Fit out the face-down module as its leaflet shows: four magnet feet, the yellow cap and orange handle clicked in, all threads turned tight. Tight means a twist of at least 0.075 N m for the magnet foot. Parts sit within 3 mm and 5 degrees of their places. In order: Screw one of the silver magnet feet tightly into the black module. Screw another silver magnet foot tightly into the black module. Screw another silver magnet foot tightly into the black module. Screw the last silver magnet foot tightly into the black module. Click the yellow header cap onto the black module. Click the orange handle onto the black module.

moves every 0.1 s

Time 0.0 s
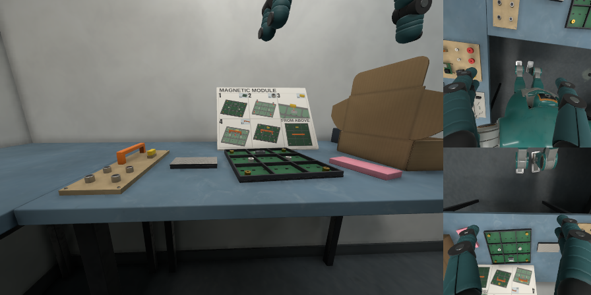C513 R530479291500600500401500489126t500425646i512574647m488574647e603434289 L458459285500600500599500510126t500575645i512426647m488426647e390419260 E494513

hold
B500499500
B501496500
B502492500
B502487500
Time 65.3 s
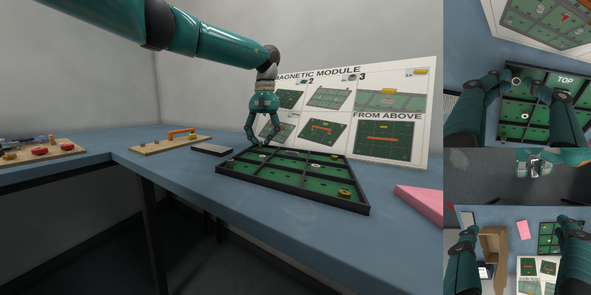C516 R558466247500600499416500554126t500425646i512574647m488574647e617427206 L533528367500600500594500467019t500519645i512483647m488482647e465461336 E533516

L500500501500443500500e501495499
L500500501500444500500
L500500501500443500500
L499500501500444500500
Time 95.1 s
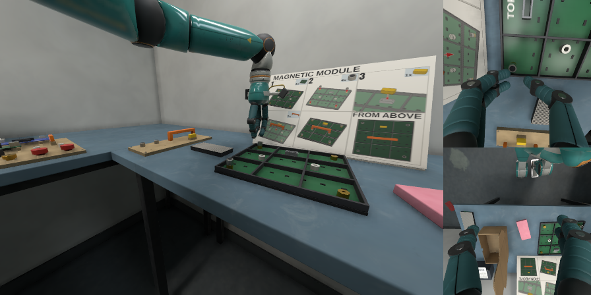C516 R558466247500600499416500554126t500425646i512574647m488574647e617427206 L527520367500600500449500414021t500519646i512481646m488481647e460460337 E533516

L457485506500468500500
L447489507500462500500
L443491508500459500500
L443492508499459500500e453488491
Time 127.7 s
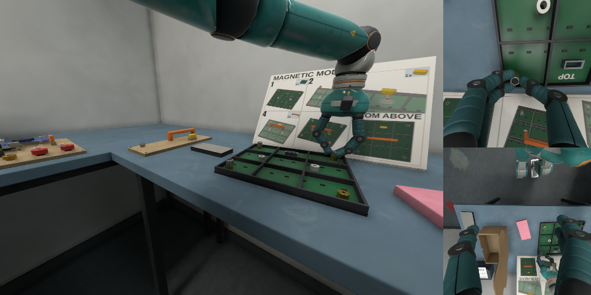C516 R558466247500600499416500554126t500425646i512574647m488574647e617427206 L574529340500600500428500569005t500511645i512488646m488490646e502463318 E533516

L500499501500555500500
L501500501501555500500t500492497i500507498m500506498
L501500500501555500500t500490496i500508497m500507497
L501500500500556500500
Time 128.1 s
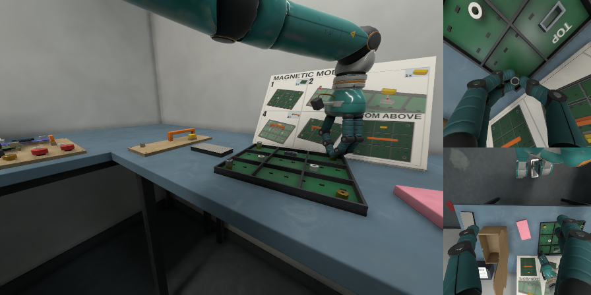C516 R558466247500600499416500554126t500425646i512574647m488574647e617427206 L574529340500600500503500600005t500511645i512488646m488490646e502464318 E533516

L501500500500555501500
L502500500500555501500t500491496
L502500499500555500500
L501500499500555500500
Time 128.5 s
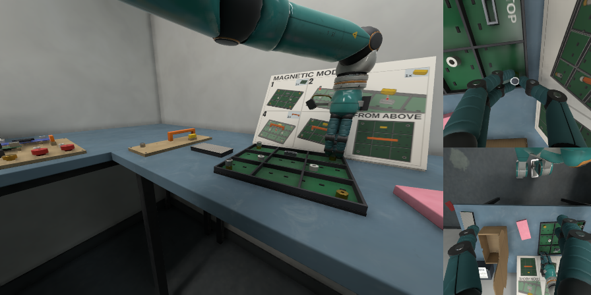C516 R558466247500600499416500554126t500425646i512574647m488574647e617427206 L575529340500600500575500566005t500511645i512488646m488490646e504465317 E533516

L501500499500555500500
L501500499500555500500
L501500499500555500500t500492496m500506498
L500500499501555500500
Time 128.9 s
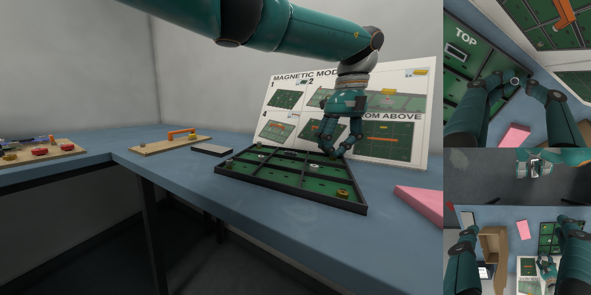C516 R558466247500600499416500554126t500425646i512574647m488574647e617427206 L575529340500600500599500490005t500511645i512488646m488490646e504466317 E533516

L500500499501555500500
L500500499500555500500t500492497
L500500499500555501500
L499500499500555501500
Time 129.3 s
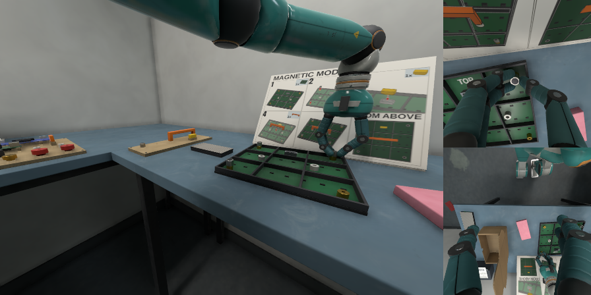C516 R558466247500600499416500554126t500425646i512574647m488574647e617427206 L575529339500600501560501420005t500511645i512488646m488490646e503466318 E533516

L499500498500555500500
L498500499499555500500
L498500499500555501500
L499500500500555501500
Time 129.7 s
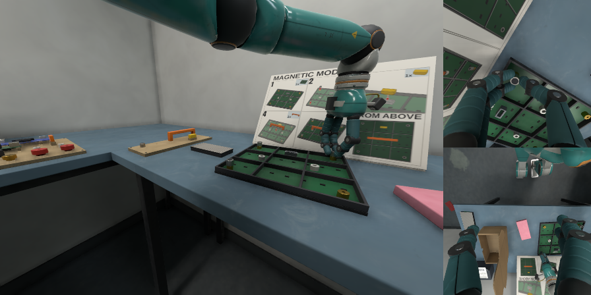C516 R558466247500600499416500554126t500425646i512574647m488574647e617427206 L574529339500600501482501402005t500511645i512488646m488490646e502466319 E533516

L499500500500555500500
L499500500500555500500t500493497i500507498m500505499
L498500501500555501500
L499500501500542501500
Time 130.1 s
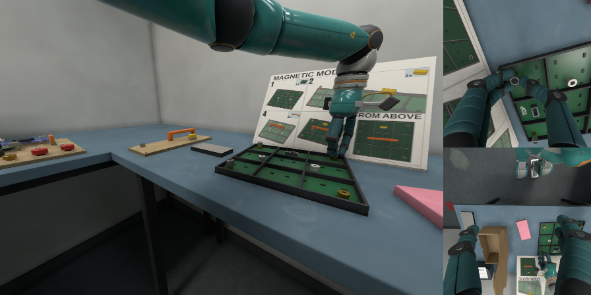C516 R558466247500600499416500554126t500425646i512574647m488574647e617427206 L574529339500600500417500445005t500511645i512488646m488490647e501467319 E533516

L499501500500521500500i500507497m500505498
Lt500494497i500506497m500504498
Lt500495498
L500500500m500503499
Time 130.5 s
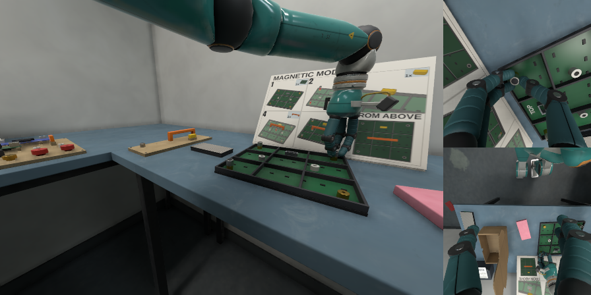C516 R558466247500600499416500554126t500425646i512574647m488574647e617427206 L574529339500600500411500454005t500511645i512488646m488490646e501467320 E533516

Lt500494498m500504499
Lt500492497i500507497m500505498
Lt500496499i500504499m500503499
Lt500501500i500501500m500500499
L500499500500497500500t500502500i500498500m500498500
L500499500500491500500t500503500i500497500m500497500
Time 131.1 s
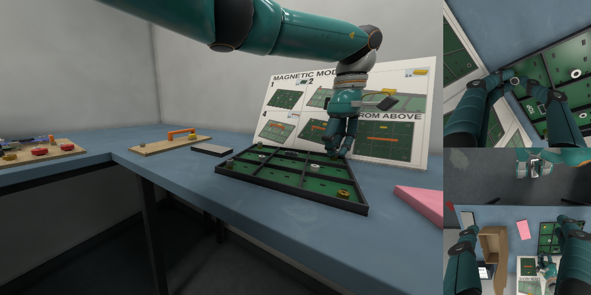C516 R558466247500600499416500554126t500425646i512574647m488574647e617427206 L574529339500600500412500452007t500512645i512487646m488489646e501467320 E533516

L501500500500478500500t500504500i500496500m500496500
L501500499500460500500t500505500i500495500m500494500
L501500499500449500500t500504500i500496500
L502500500500445499500t500503500i500499500
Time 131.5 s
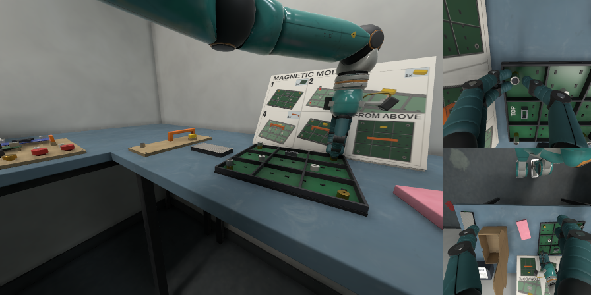C516 R558466247500600499416500554126t500425646i512574647m488574647e617427206 L574529339500600500449500414017t500517645i512482646m488483646e502467319 E533516

L502500500500444499500
L501500500500444500500e502495498
L501500500500444500500
L501500501500444499500
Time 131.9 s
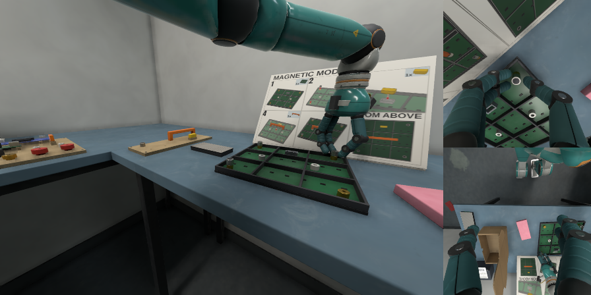C516 R558466247500600499416500554126t500425646i512574647m488574647e617427206 L574528339500600500530500404019t500519645i512483646m488482646e503465318 E533516

L501499501500444499500
L501500501500444500500
L501500501500443500500
L500500501500444500500
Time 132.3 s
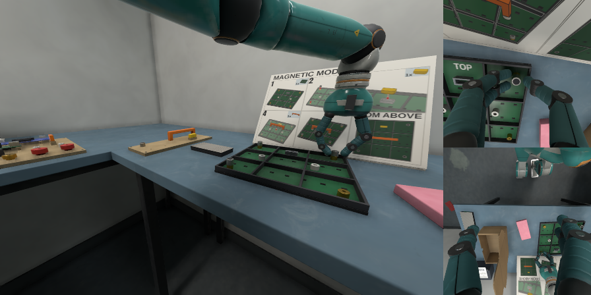C516 R558466247500600499416500554126t500425646i512574647m488574647e617426206 L575528339500600500591500459019t500518645i512483646m488482646e503465318 E533516

L500500501500444499500
L500500501500443499500
L499500501500444500500
L499500501500444500500
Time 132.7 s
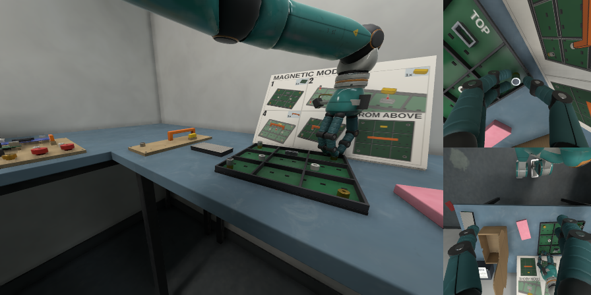C516 R558466247500600499416500554126t500425646i512574647m488574647e617426206 L575528340500600500591500541019t500518645i512483646m488482646e503464318 E533516

L499500500500456500500
L500500500500479500500
L500500500
hold
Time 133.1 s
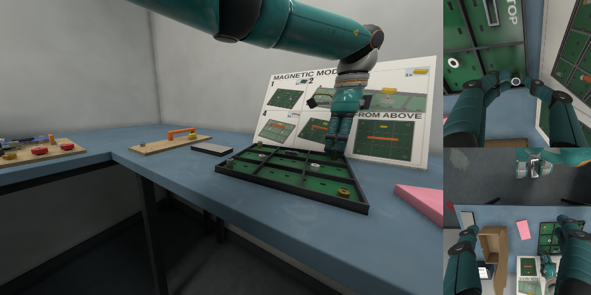C516 R558466247500600499416500554126t500425646i512574647m488574647e617427206 L575528340500600500568500573019t500518645i512483646m488482646e503464318 E533516

hold
L501500500t500496500i500504500m500504500
L502500500
L502500500t500496500i500504500m500504500
Lt500496500i500504500m500505500
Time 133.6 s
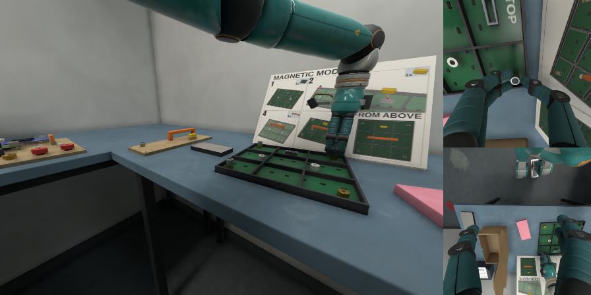C516 R558466247500600499416500554126t500425646i512574647m488574647e617426206 L575528340500600500568500573012t500515645i512486646m488485646e504464317 E533516

Lt500499500i500501500m500501500
Lt500496499i500503499m500503499
L500500501500501500500t500492496i500507497m500506497
L500500500500504500500t500495497i500505498m500504498
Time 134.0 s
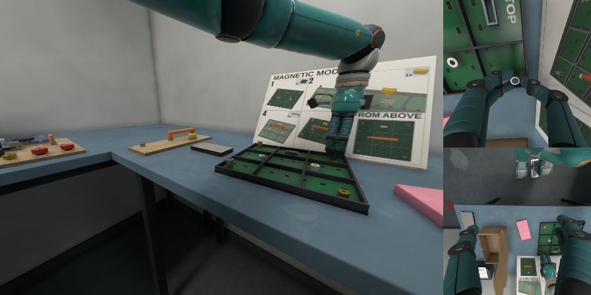C516 R558466247500600499416500554126t500425646i512574647m488574647e617426206 L575528340500600500569500572007t500512645i512487646m488488646e504464317 E533516

L501500500500517500500t500495497i500506497m500504498
L501500499500531500500t500494498
L501500499500542500500i500507498m500505499
L501500499500548500500t500493498
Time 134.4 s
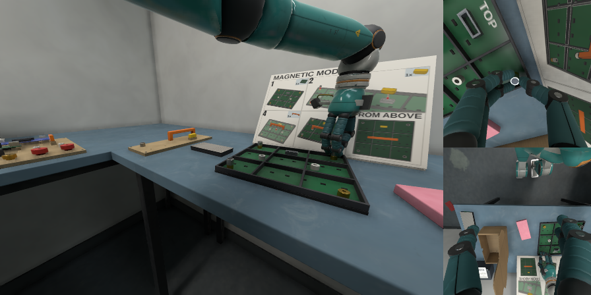C516 R558466247500600499416500554126t500425646i512574647m488574647e617426206 L576528340500600500592500539006t500511644i512488646m488489645e504465317 E533516

L500500498500550500500t500493497i500507498m500506498
L500500498500550500500t500492496i500508497m500507497
L500501499500551501500t500490496i500509497m500508497
L500500499500552501500i500509496m500507497
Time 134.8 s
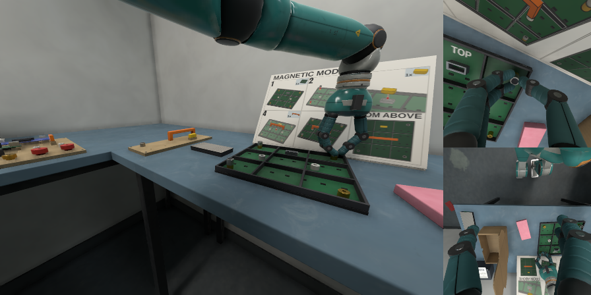C516 R558466247500600499416500554126t500425646i512574647m488574647e617426206 L576528339500600500594500465004t500510644i512489646m488489645e504465317 E533516

L500500499500551500500t500490496i500510497m500508497
L499500499500551500500m500509497
L499500499500551500500
L499501499500549500500
